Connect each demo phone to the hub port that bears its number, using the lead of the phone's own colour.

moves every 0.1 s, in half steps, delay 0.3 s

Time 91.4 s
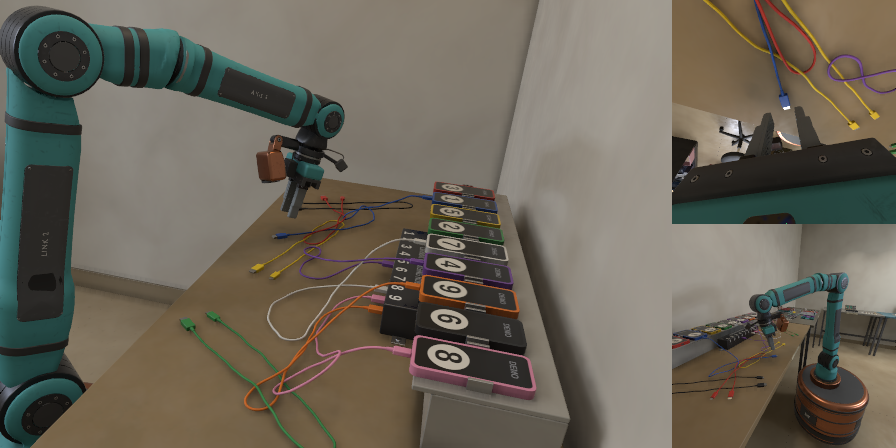C522 R484616542477597488547501412030

R494532495
R491550491498500499500
R487556490
R487550490
R488538492
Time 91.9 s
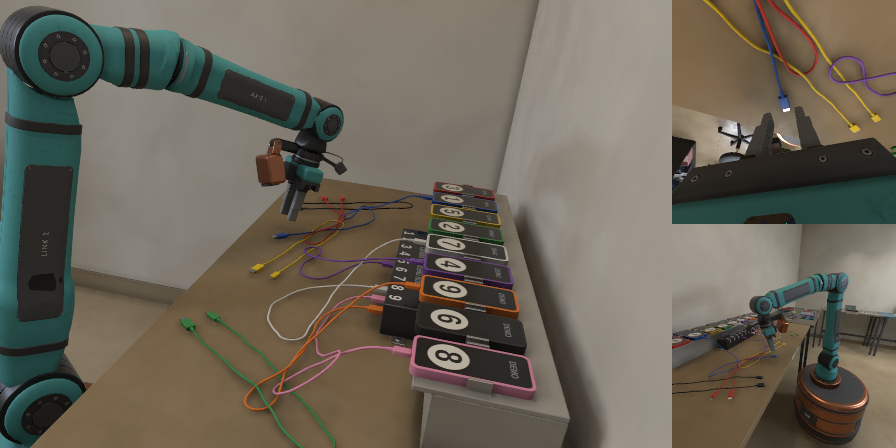C522 R483618542477597488547501412030

R494522495
hold
hold
R496498498501500498470
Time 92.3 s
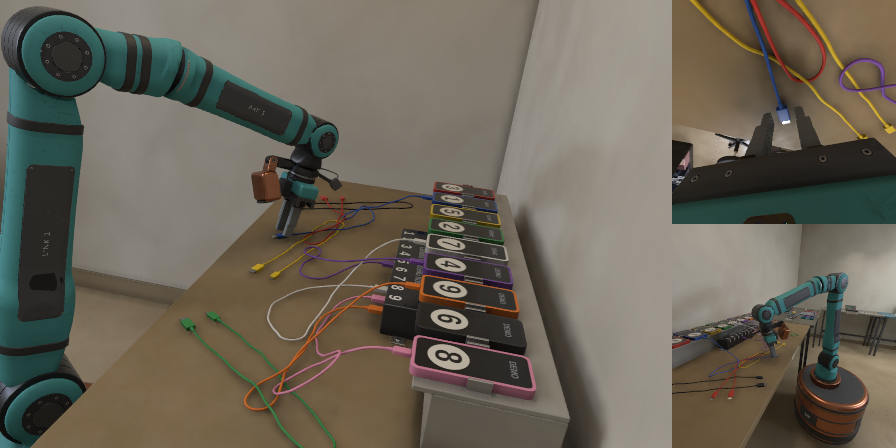C522 R481627540477596487547500412030

hold
hold
hold
hold
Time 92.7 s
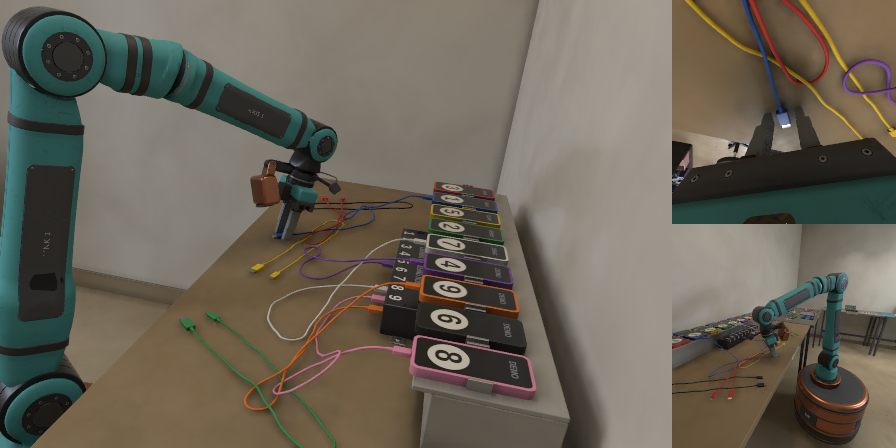C522 R481629540477597487547500412020

hold
R499478497500502500500
R499462497500508500500
R501448498500524500500
R501448498500542500500
R505448498501558503500
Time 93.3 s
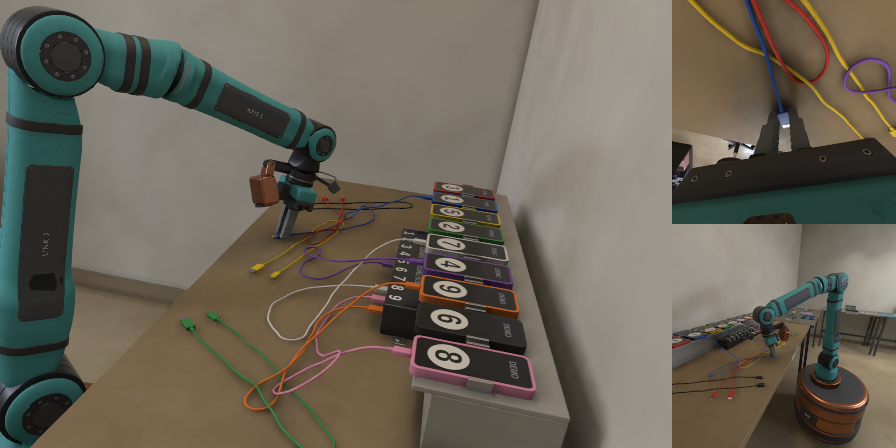C522 R481628540478597488547500412015

R511450496501570503500
R520452496502574501500
R525456494500576500500
R532462493500576500500
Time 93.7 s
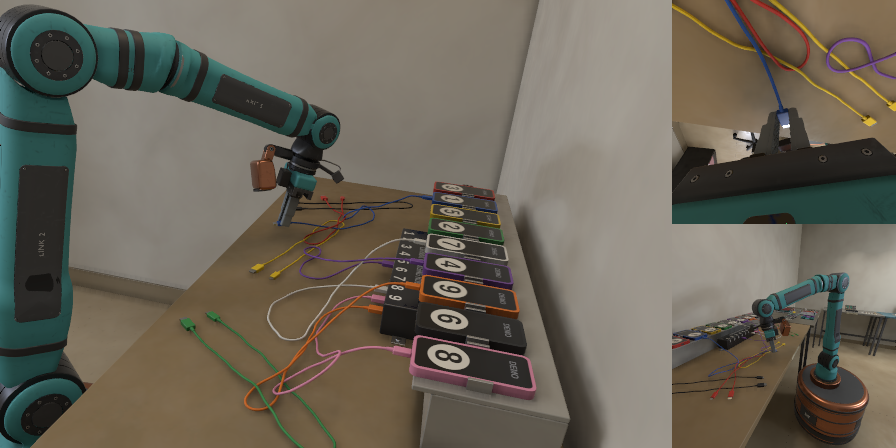C522 R482620540475597492528499404015

R539468491500578500500
R544474491502578501500
R546480490502578501500
R546486490502578501500
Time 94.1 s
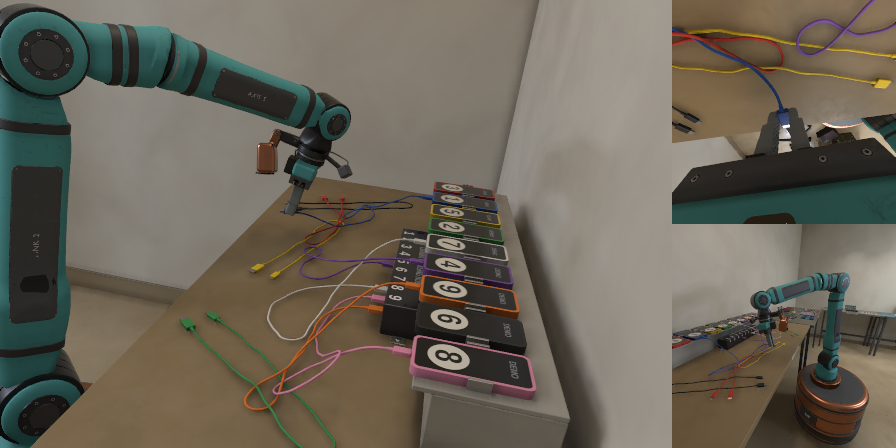C522 R486612539474596504482500402015

R548490491500578500500
R548494491500576500500
R549496489501576498500
R549496489501578498500
